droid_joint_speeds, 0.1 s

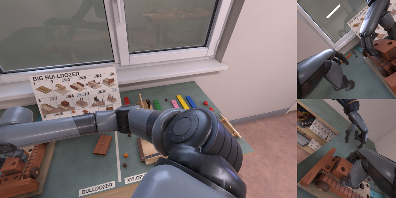R joints 49 27 -48 84 50 -60 7, 653 5 105, 0 2 -100, 70 71 1, 44, tips 17 17 123, 26 78 125, 6 78 124, -13 42 57. L joints 40 23 -17 73 57 -53 -28, 742 123 126, 24 -24 -94, -68 65 -34, 35, tips 17 -11 123, 27 -81 125, 6 -44 75, -13 -41 67. Torso joints 676. Base. Head -58 42. Camera 94 -71 638, 40 -63 -67, -85 -53 0

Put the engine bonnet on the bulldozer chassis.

[0.00, 0.00, 0.00, 0.01, 0.00, 0.00, 0.00, 0.52, 0.000, 0.000, 0.000, 0.000, 0.016, 0.000, 0.000, 0.016, 0.001, 0.000, 0.000, 0.000, 0.00, 0.00, 0.00, 0.01, -0.01, 0.00, 0.01, 0.63, 0.000, 0.000, 0.000, 0.000, 0.000, 0.000, 0.000, 0.000, 0.000, 0.000, 0.000, 0.000, 0.000, 0.000, 0.000, 0.00, 0.00, 0.00]
